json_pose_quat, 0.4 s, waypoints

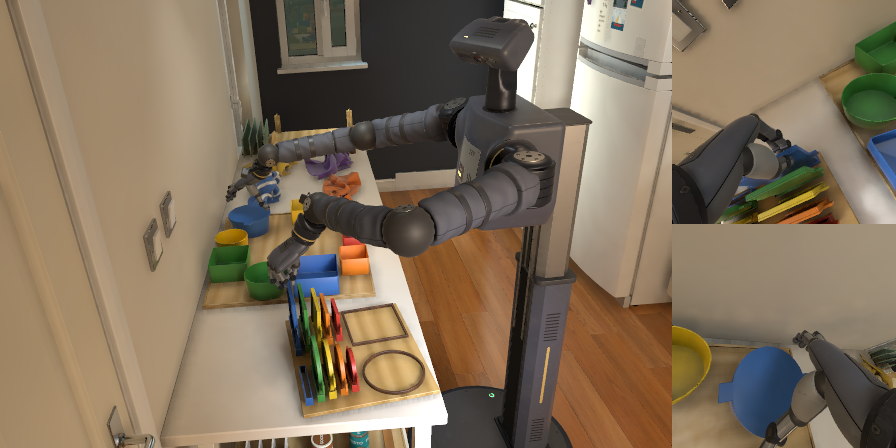R 712 -488 98, 0 0 -100, 79 -62 0, 96, tips 15 -36 106, 21 130 107, 4 131 108, -12 131 104, -30 124 85. L 589 97 149, -10 -9 -99, -99 -11 11, 0, tips 15 -41 125, 24 -53 126, 7 -53 124, -10 -43 56, -22 -42 51. Base. Camera 563 1279 894, -7 -89 -45, -99 11 -5
{"right": {"position": [0.712, -0.488, 0.098], "rotation": [0.001, -0.900, -0.437, 0.000], "gripper": 0.096, "thumb": [0.015, -0.036, 0.106], "index": [0.021, 0.130, 0.107], "middle": [0.004, 0.131, 0.108], "ring": [-0.012, 0.131, 0.104], "little": [-0.030, 0.124, 0.085]}, "left": {"position": [0.589, 0.097, 0.149], "rotation": [0.067, 0.744, -0.665, -0.005], "gripper": 0.000, "thumb": [0.015, -0.041, 0.125], "index": [0.024, -0.053, 0.126], "middle": [0.007, -0.053, 0.124], "ring": [-0.010, -0.043, 0.056], "little": [-0.022, -0.042, 0.051]}, "base": [0.000, 0.000, 0.000]}

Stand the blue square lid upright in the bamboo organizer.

{"right": {"position": [0.712, -0.489, 0.097], "thumb": [0.015, -0.037, 0.106], "index": [0.021, 0.129, 0.107], "little": [-0.031, 0.125, 0.083]}, "left": {"position": [0.590, 0.096, 0.146], "rotation": [0.054, 0.745, -0.665, -0.016], "thumb": [0.023, -0.084, 0.097], "index": [0.018, -0.030, 0.114], "middle": [0.005, -0.034, 0.112], "little": [-0.021, -0.041, 0.051]}}
